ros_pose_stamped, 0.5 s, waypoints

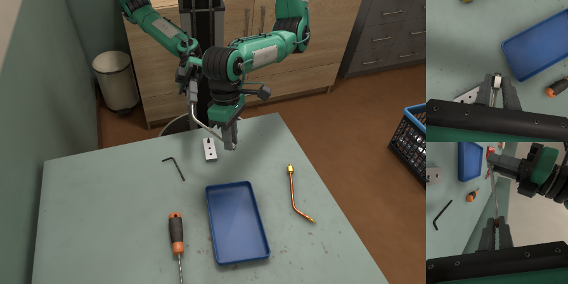R 463 -76 959, 99 -4 -11, 11 36 92, 7. L 592 11 920, 24 8 -97, 81 -56 15, 19. Camera 1122 -90 1505, -68 7 -73, 11 99 -1
right_pose: {position: {x: 0.4629, y: -0.0763, z: 0.9589}, orientation: {x: 0.431, y: 0.606, z: 0.363, w: 0.561}}
right_gripper: {position: 0.0071}
left_pose: {position: {x: 0.5915, y: 0.0111, z: 0.9203}, orientation: {x: 0.875, y: 0.467, z: 0.125, w: 0.021}}
left_gripper: {position: 0.0185}

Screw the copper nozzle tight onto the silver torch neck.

right_pose: {position: {x: 0.4625, y: -0.0763, z: 0.9588}, orientation: {x: 0.435, y: 0.600, z: 0.371, w: 0.560}}
right_gripper: {position: 0.0221}
left_pose: {position: {x: 0.5916, y: 0.0110, z: 0.9204}, orientation: {x: 0.875, y: 0.466, z: 0.126, w: 0.021}}
left_gripper: {position: 0.0000}
